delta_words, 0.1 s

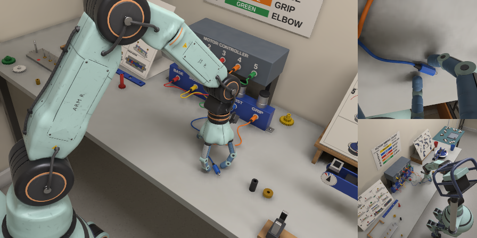R 163 713 670, 5 98 -16, 31 -17 -94, 97, tips 0 -118 122, 23 13 146, -22 13 147. Base. Camera 729, 5 64 77, 100 -8 0

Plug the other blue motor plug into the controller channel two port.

R right 0 close 11t500500500i493496501m507496501
